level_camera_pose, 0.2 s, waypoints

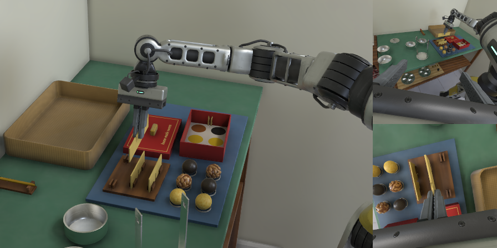R -76 758 1163, -7 95 -30, -98 0 21, 2. L 379 494 579, -65 41 64, 72 8 69, 110. Base. Camera 878, 3 53 85, 100 -5 0
R481689541493595470402500521002 L595623395435541564572508569110 B500500500

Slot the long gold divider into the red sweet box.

R492690550493595470403500523000
